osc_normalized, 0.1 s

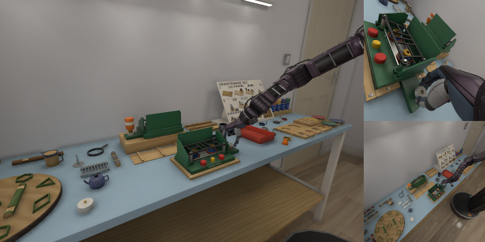R 510 144 40, 0 0 -100, 100 8 0, 20, tips 12 22 104, 20 54 106, 6 55 105, -8 36 47, -18 35 43. Base. Camera 281 834 355, 55 -78 -29, -82 -57 -1

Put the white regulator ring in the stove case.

[0.000, 0.000, -0.025, 0.000, 0.000, 0.000, 0.89, 0.000, 0.000, 0.000, 0.000, 0.000, 0.000, 0.000, 0.000, 0.000, 0.000, 0.000, 0.000, 0.000, 0.000, 0.000, 0.000, 0.000, 0.000]
